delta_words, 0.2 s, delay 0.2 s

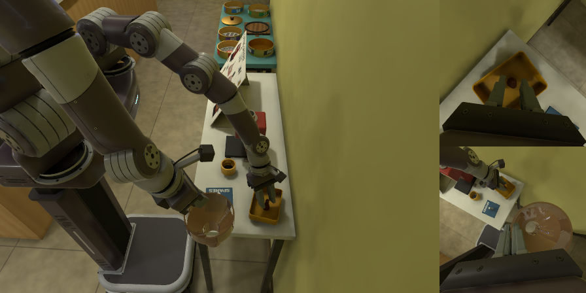R -57 511 322, 37 90 25, 55 1 -83, 6. L 140 818 503, 19 91 -37, -89 0 -46, 32. Base. Camera 862, -2 73 68, 100 3 0

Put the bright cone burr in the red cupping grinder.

R right 0 tipaway 0 close 6 L left 4 up 26 cw 2 tipleft 1 B500500500
